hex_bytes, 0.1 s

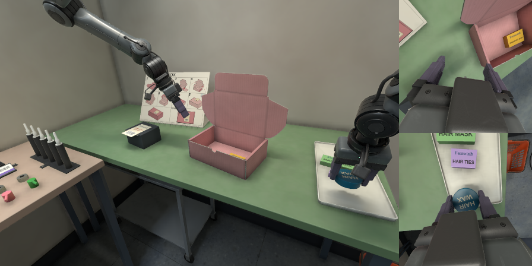R 373 367 425, 14 95 28, 90 0 -45, 58. L -93 286 801, 43 90 0, 27 -13 -95, 94. Base. Camera 445, -3 44 90, 100 7 0

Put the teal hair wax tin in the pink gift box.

86D6FA7CD7EC80383D68D800800800800800800000800800800
